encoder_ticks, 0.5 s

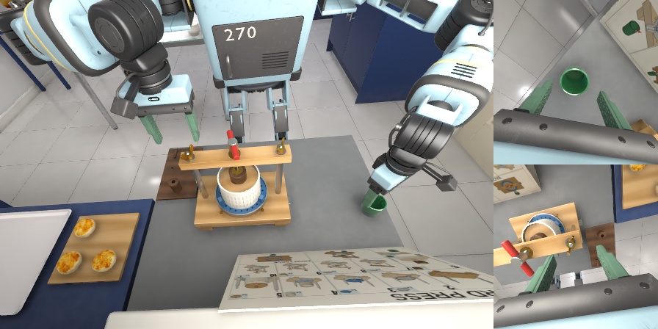R joints 112 45 -81 107 -87 99 65, 475 -209 1026, 0 0 -100, -4 -100 0, 70. L joints 99 41 -98 84 -98 73 -108, 542 265 816, 0 0 -100, 47 -88 0, 78. Torso joints 445. Base. Camera 829 -61 1340, -63 -2 -77, 7 99 -8
3324,2556,1126,3267,1055,3169,2785,70,3178,2517,936,3003,934,2880,822,78,445,0,0,2048

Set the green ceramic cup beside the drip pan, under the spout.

3317,2696,1112,3290,1045,3157,2666,70,3176,2518,935,3000,933,2876,814,78,444,0,0,2048
